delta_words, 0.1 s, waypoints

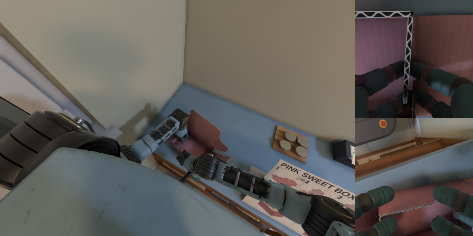R 48 666 146, -22 95 23, -67 -32 67, 35, tips 19 -25 111, 19 25 111, -19 26 111, -19 -25 111. L 13 755 337, 1 100 1, -70 0 72, 0, tips 18 1 126, 19 -13 128, -19 -7 126, -19 7 127. Base. Head 30 58. Camera 776, 0 85 53, 100 0 0

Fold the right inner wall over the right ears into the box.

R right 74 up 29 near 37 tipaway 7 tipleft 7 close 5t500503499i500497498m500497498r500503498 L down 4 tipaway 0t500484489i500514495m500510495r500490496 B500500500
